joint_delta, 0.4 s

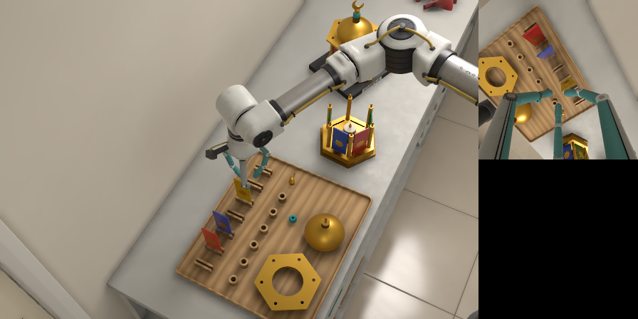R joints 88 30 -99 85 89 -81 125, 653 -142 1022, 0 -1 -100, 35 -94 1, 28, tips 0 -20 199, 17 11 200, -17 10 199. Torso joints 503. Base. Camera 268 535 2274, 28 -48 -83, -91 -40 -8

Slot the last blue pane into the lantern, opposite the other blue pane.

R481379507366507503682501t500500500i500500500m500500500 T497 B500500500
